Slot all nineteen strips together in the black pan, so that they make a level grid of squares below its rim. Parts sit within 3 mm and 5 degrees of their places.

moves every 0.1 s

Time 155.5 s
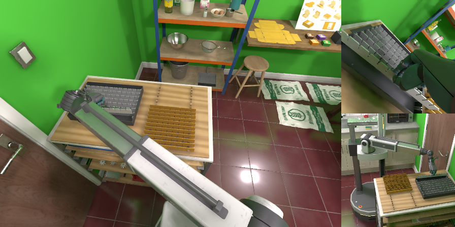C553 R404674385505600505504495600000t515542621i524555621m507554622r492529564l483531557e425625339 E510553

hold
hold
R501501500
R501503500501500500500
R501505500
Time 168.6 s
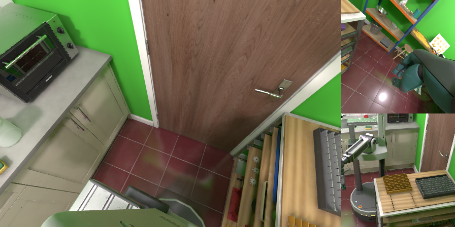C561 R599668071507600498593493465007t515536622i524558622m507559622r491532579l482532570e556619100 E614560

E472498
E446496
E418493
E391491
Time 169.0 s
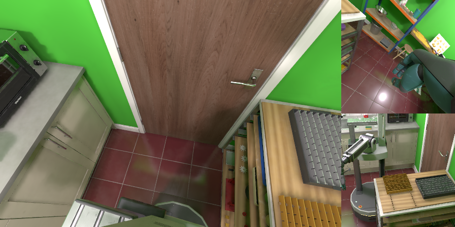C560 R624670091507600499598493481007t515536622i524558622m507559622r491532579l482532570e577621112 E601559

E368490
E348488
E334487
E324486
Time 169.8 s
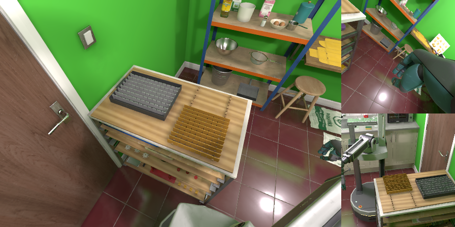C553 R668674321503600507541493591007t515536622i524558622m507559622r491532579l482532570e637625280 E522553

E362489
E385491
E411493
E440495
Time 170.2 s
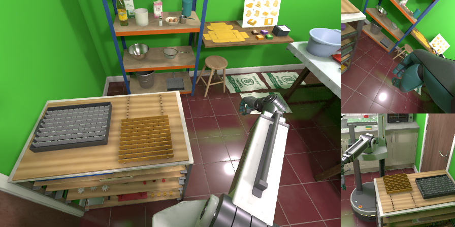C551 R598671398499600507489493599007t515536622i524558622m507559622r491532579l482532570e592623347 E495551

hold
hold
hold
hold
hold
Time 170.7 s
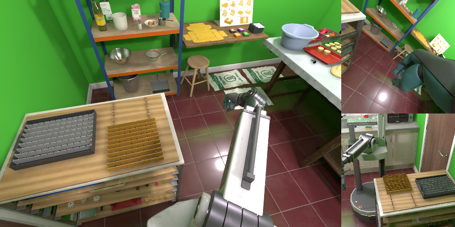C550 R580667404498600507478493597007t515536622i524558622m507559622r491532579l482532570e580618352 E490550

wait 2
B500501500
B498504500
B496509500
B494515500
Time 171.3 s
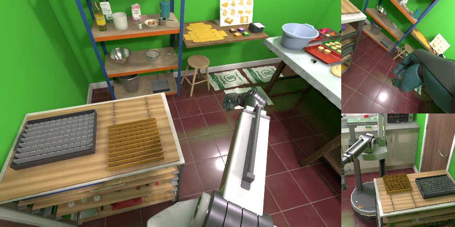C550 R579667403498600507478493597007t515536622i524558622m507559622r491532579l482532570e579618351 E490550

B492521500
B489526500
B487530500
B486535500
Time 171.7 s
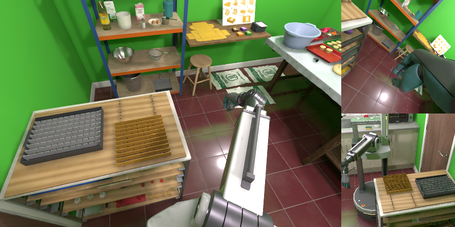C551 R579675403498600507478493597007t515536622i524558622m507559622r491532579l482532570e579626350 E490550

B484539500
B482543500
B481547500
B480551500
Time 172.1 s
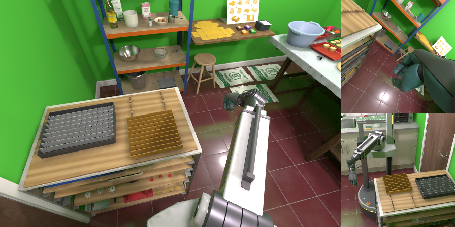C550 R576668405498600507477493597007t515536622i524558622m507559622r491532579l482532570e576620352 E490550

B479553500
B477555500
B476557500
B476558500
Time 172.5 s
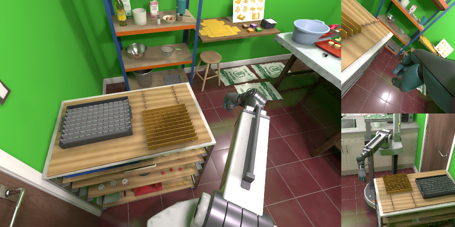C550 R572669405498600507477493597007t515536622i524558622m507559622r491532579l482532570e572621352 E490550

B476558500
B476559500
B476559500
B477558500
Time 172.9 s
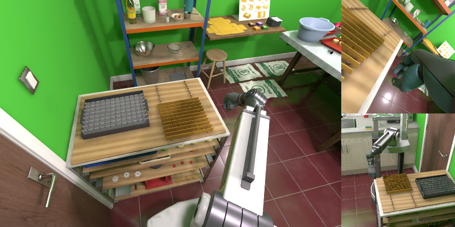C551 R577673401498600507477493597007t515536622i524558622m507559622r491532579l482532570e577625349 E490550

B477556500
B478554499
B479552499
B480550500
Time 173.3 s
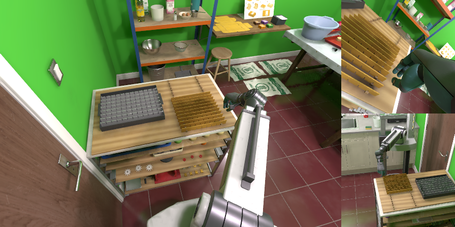C550 R574670406498600507475493597007t515536622i524558622m507559622r491532579l482532570e576622354 E490550

B481547501
B482543500
B484538500
B486534500
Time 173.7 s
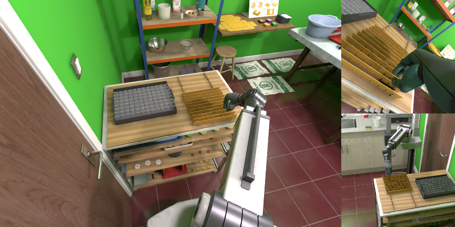C550 R579671403498600507478493597007t515536622i524558622m507559622r491532579l482532570e579622351 E490550

B488529500
B490525500
B492519500
B494514500
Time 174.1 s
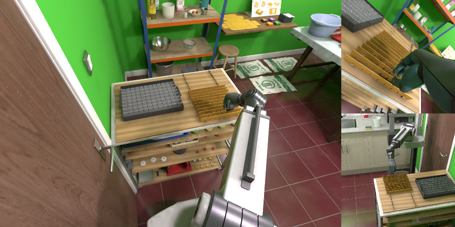C550 R583672407498600507477493597007t515536622i524558622m507559622r491532579l482532570e584623355 E490550

B497508500
hold
hold
hold
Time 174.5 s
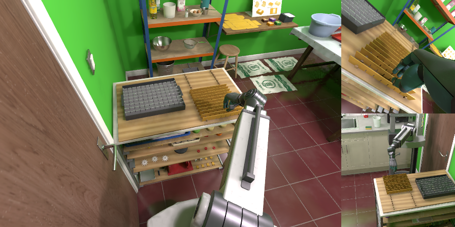C550 R580670406498600507476493597007t515536622i524558622m507559622r491532579l482532570e580621354 E490550

hold
hold
R500507500
R501514499
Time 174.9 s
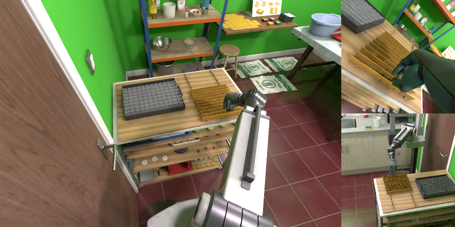C550 R579670406498600507476493597007t515536622i524559622m507559622r491532579l482532570e580622354 E490550

R501516499
R500513500
R500507501
R500503501
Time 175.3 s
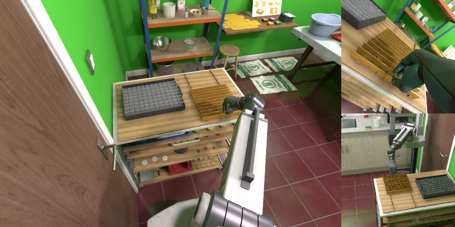C550 R579676406498600507476493597007t515536622i524558622m507559622r491532579l482532570e580626353 E490550

hold
hold
R499506503
R499512505
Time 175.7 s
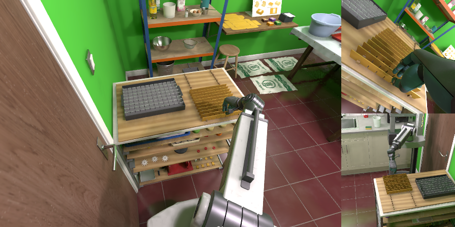C550 R579677406498600507476493597007t515536622i524558622m507559622r491532579l482532570e580627354 E490550

R499514505
R499513504
R499512502
R500510501
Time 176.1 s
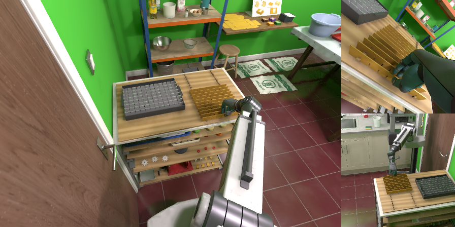C550 R579682407498600507476493597007t515536622i524559622m507559622r491532579l482532570e580631355 E490550

hold
R500502501
hold
Rt500503500i500503501m500497500
Rt500505500i500502501m500496500
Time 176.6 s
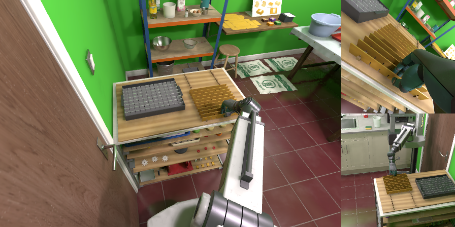C550 R579684407498600507476493597007t515537622i524559622m507558622r491532579l482532570e580632355 E490550

Ri500501500m500496500
Rt500504500i500498500m500496501
Rt500499500m500501500
hold
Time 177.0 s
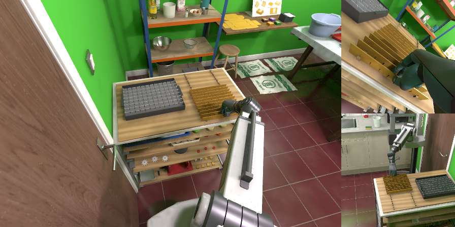C550 R579683407498600507476493597003t515540622i524559622m507555624r491532579l482532570e580632355 E490550

Ri500498499
Ri500496499
hold
Ri500502501
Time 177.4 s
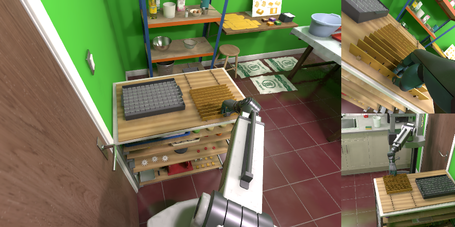C550 R579684407498600507476493597003t515539622i524556621m507557623r491532579l482532570e580632355 E490550

Ri500502501
Ri500498500
Ri500496499
Ri500495499
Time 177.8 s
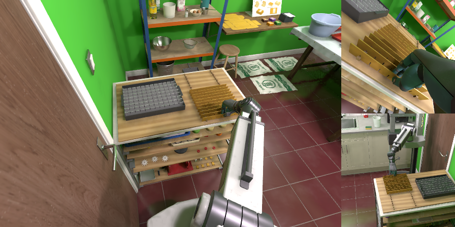C550 R579684407498600507476493597002t515539622i524555621m507557623r491532579l482532570e580632355 E490550

Rt501503499i499499500m500499500
Rt501506498i499499500m499498499r500499496l501499498
Rl501499496
Rr500499496
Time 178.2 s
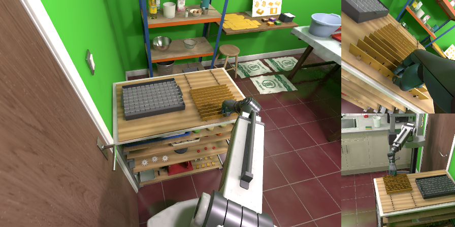C550 R579684407498600507476493597000t515540622i523555621m506556622r492531575l483531567e580632355 E490550

Rt500504499i500498500m500498500r500499496l501500497
Rt501507498i499496499m500496499r500499496l501500498
Rt501512495i499493498m500494498r500499496l501500497
R500498501t502514494m500494497r500499496l501500496
R500494501i499493498m500494497r500499496
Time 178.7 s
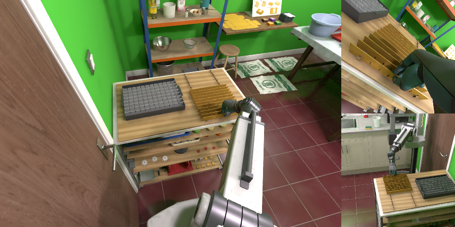C550 R579683407498600507476493597000t515541622i524554621m506554622r492530571l483531562e580632355 E490550

R500487501t501514494r500499496l501500496
R500479501r500499496l501500496
R500475501r500499496
R500476501m499494497r500500496l500500498
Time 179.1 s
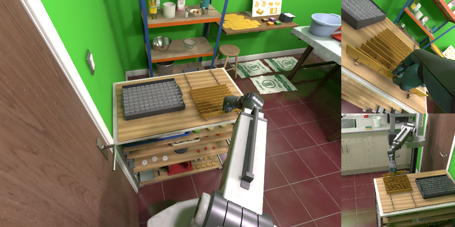C550 R579674407498600507476493597000t514541622i524553621m507555622r492528566l484531558e580626355 E490550

R500482501
hold
Rt502514494m499493497r500500497
hold
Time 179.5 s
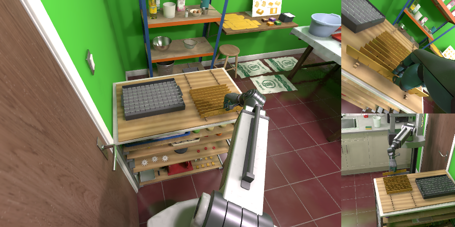C550 R579671407498600507476493597000t514541622i524553621m506554622r492528564l483531556e580622355 E490550

hold
R496490502500501500500
R492481505500504500500
R483484512499510499500
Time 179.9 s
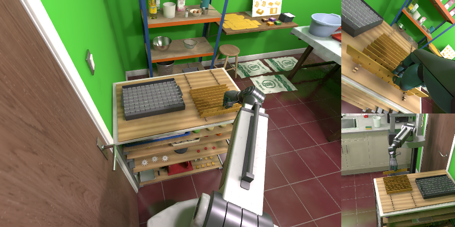C550 R577666408498600507480493598000t514541622i524553621m506554622r492528564l483531556e578619355 E490550

R475494517499516499500
R470498520500519499500
R469499521500520499500
R469500521500520499500
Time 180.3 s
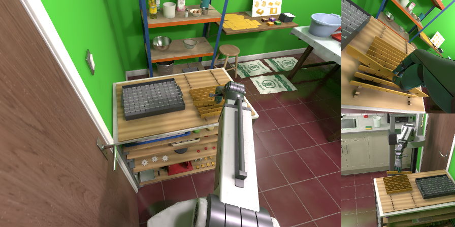C550 R565665416502600506507494600000t514541622i524553621m506554622r492528564l483531556e563617360 E490550

R469501521500520499500
R469500520499520500500
R469500521499520500500
R469500521500520499500
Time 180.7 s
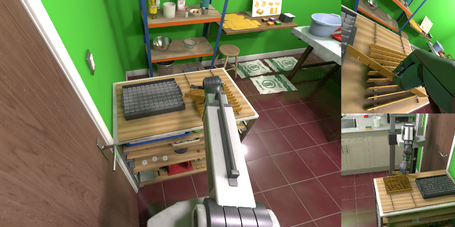C550 R552665424504600504535495593000t514541622i524553621m506554622r492528564l483531556e545617369 E490550

R469501521500520499500
R470500521499520500500
R470500521499520500500
R470500521499520500500
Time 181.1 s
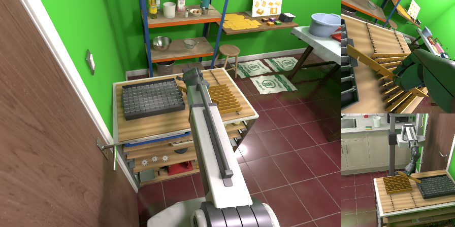C550 R539665432506600502561495579000t514541622i524553621m506554622r492528564l483531556e528617381 E490550

R470500521499520500500
R470500521499520500500
R470500521499519500500
R470501521499519500500
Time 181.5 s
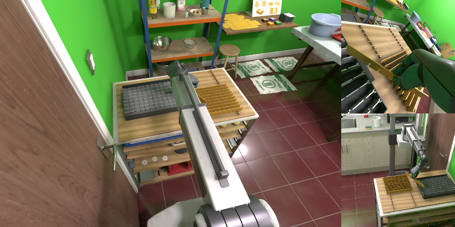C550 R526665441506600499581496559000t514541622i524553621m506554622r492528564l483531556e511617396 E490550

R470500521499520500500
R470500520499520501500
R470500520499519501500
R471501520499519501500
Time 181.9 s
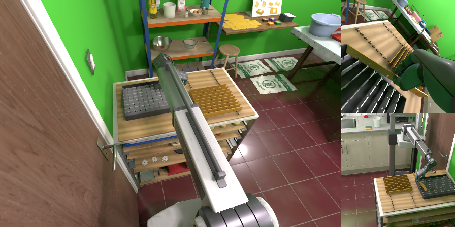C550 R513666449504600496594497534000t514541622i524553621m506554622r492528564l483531556e495617412 E490550

R475502519499517500500
R483508513499512500500
R491513506499506500500
R497510502500502501500
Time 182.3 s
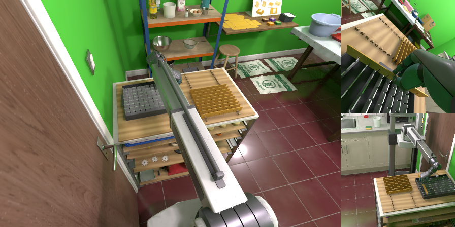C550 R506669453504600494598497519000t514541622i524553621m506554622r492528564l483531556e486619423 E490550

hold
hold
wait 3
R502499500
hold
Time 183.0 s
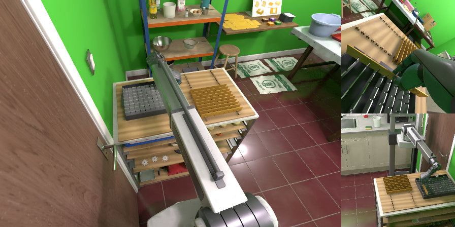C550 R506670453503600495598498519000t514541622i524553621m506554622r492528564l483531556e486620423 E490550

R502499500
hold
hold
R500501501499501500500
R499502501
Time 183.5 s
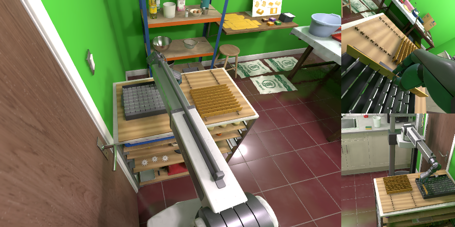C550 R506669453503600494598498519000t514541622i524553621m506554622r492528564l483531556e486620423 E490550

R500503501
R501505500
R501506500t501514494i498495498m500492496
R501505501
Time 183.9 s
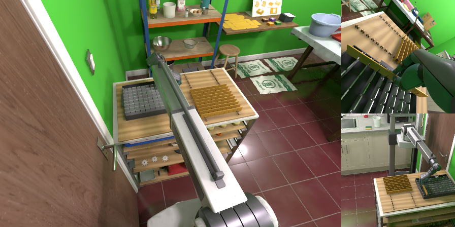C550 R506671453503600494598498518000t514541622i524553621m506554622r492528564l483531556e486622423 E490550

R500504501
R500504501
R500503502
R501502502
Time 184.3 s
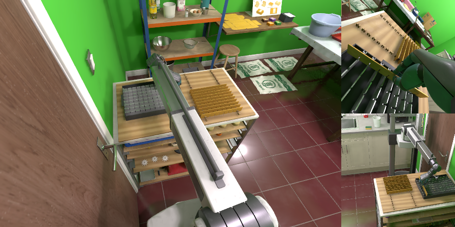C550 R506673453503600494598498518000t514541622i523553621m507554622r492528564l483531556e486623424 E490550

R501502501
R501503500501500500500
R501503500502500500500
R501503500502500501500
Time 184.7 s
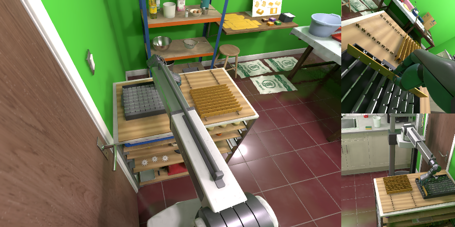C550 R506674453503600495598498518000t514541622i523553621m507554622r492528564l483531556e486624423 E490550

R501504499503500501500
R501505499
R501504499502500500500
hold
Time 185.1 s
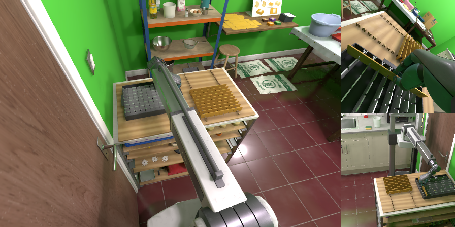C550 R506676453502600499598498518000t514541622i523553621m507554622r492528564l483531556e487626421 E490550

hold
hold
R501500500500499500500
hold
R500500500500499501500
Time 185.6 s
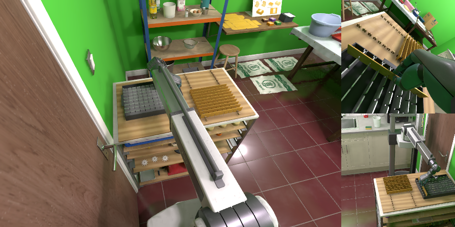C550 R506676453503600499598498519000t514541622i523553621m507554622r492528564l483531556e487626421 E490550

R500501501500499501500
hold
R501500500
hold
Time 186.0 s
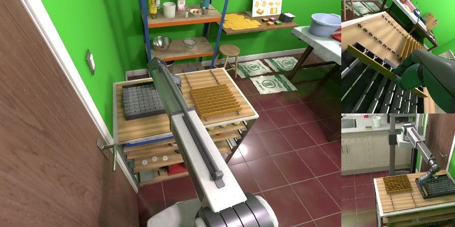C550 R506677453502600499598498520000t514541622i523553621m507554622r492528564l483531556e487626420 E490550

hold
R501503501
R501506501
R501507500
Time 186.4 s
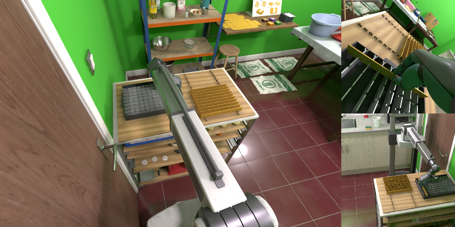C550 R506678453502600499598498520000t514541622i523553621m507554622r492528564l483531556e487627421 E490550

R501506500t502510496i500497499m499494497r500500499
R501504500t500503499i500499500m500498499
Rt500499500i500501500m500501500r499500500
Rr499500500
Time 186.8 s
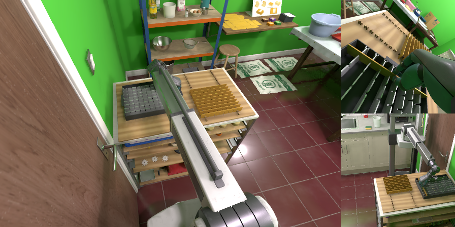C550 R506680453502600499598498520000t514540622i523554621m507555622r492528564l483531556e487629420 E490550

Rm500501500r500500499
Rt500500499i500501501m500501500r500500499
Rt500498500i500502501m500502500
Rt500498500r500500501l500500502
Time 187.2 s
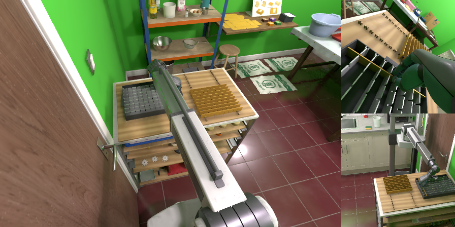C550 R506680453502600499598498520003t514538622i523556621m507557623r492528564l483531556e487629420 E490550

Ri500502500r500500505l500500506
Rt501499500i500502500m500501500r499502509l500500509
Rl500500505
Ri501502500r500501504l500501507
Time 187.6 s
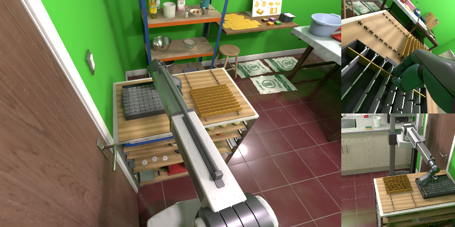C550 R506680453502600499598498520006t515537622i523558622m507558623r491530573l482531564e487629420 E490550

Rr500501503l500501506
R500498500t500499500m500501500r500501503l500501506
R501489500500499500500r500501503
R503479499500498500500
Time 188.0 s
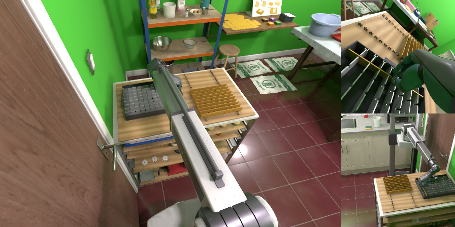C550 R506677453502600499598498521008t515536622i524559622m507559623r492531577l482532569e487627420 E490550

R511475495500494500500r500500501
R519477490501488500500
R526486486501484500500
R528495484500482499500
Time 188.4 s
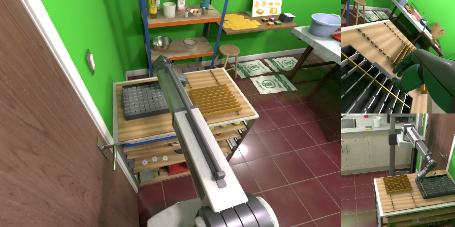C550 R514669448502600500593498538008t515536622i524559622m507559623r492531578l482532570e495620412 E490550

R529499484500481499500
R530500484500481500500
R530500483501482500500
R530500483501482499500
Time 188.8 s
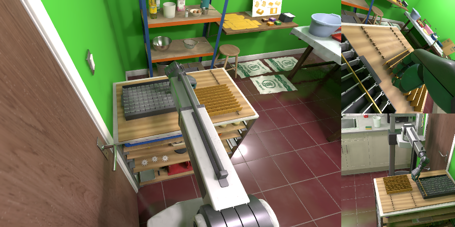C550 R527669442503600501579497561008t515536622i524559622m507559623r492531578l482532570e509620398 E490550

R529500483501481499500
R529500484500481500500
R530500484500481500500
R530500484501481500500
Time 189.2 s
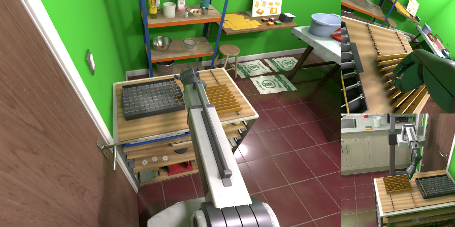C550 R539669435503600503559496581008t515536622i524559622m507559623r492531578l482532570e525620386 E490550

R529500483501482500500
R530500483501482500500
R530500484501481500500
R530500484500481500500
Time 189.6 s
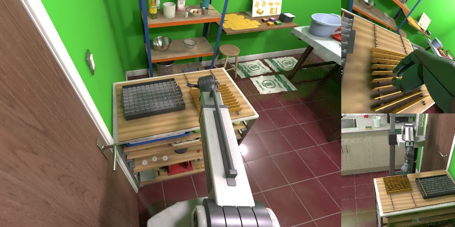C550 R551669428502600505535495594008t515536622i524559622m507559623r492531578l482532570e541620374 E490550

R529500484500481500500
R529500484501481500500
R530501484501481499500
R530501484500481499500
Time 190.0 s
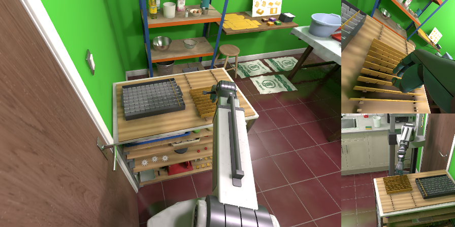C550 R563669421501600506508494599008t515536622i524559622m507559623r492531578l482532570e558620366 E490550

R529500484500481500500
R529501484500481500500
R528505485500482500500
R524511487500484500500
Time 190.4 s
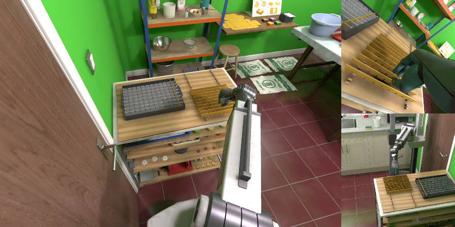C550 R575670415499600507482493598008t515536622i524559622m507559623r492531578l482532570e574621362 E490550

R515516492500490500500
R507518497500496500500
R502512500
R500504501
